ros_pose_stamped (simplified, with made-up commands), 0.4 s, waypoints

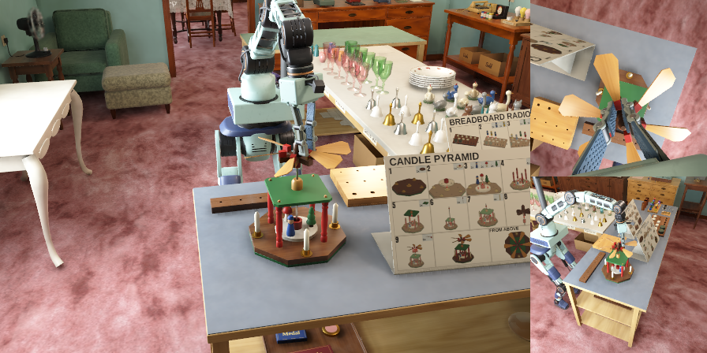R 708 17 295, 10 8 -99, 51 -86 -1, 13. Base. Camera 1824 -276 794, -88 14 -45, 17 99 -2
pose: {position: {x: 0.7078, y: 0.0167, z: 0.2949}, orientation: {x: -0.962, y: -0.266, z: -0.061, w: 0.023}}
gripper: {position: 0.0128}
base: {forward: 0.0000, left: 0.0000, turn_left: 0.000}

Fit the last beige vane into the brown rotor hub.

pose: {position: {x: 0.7079, y: 0.0166, z: 0.2842}, orientation: {x: -0.962, y: -0.264, z: -0.064, w: 0.019}}
gripper: {position: 0.0060}
